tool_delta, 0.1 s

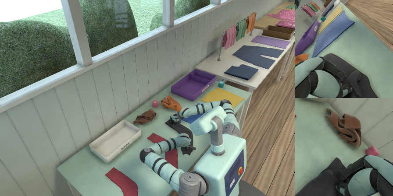R 156 1249 1326, -4 100 4, -72 -5 69, 0, tips 14 37 102, 18 50 105, 4 48 105. L 236 1250 1061, 0 100 0, -40 0 -92, 0, tips 14 -37 103, 18 -50 106, 4 -46 105. Base. Camera 1267, -3 59 80, 100 5 0

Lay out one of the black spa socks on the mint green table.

R500504500500500500518t498483502i500506500m500509501 L501503500500500500516t498516501i499495499m499491500
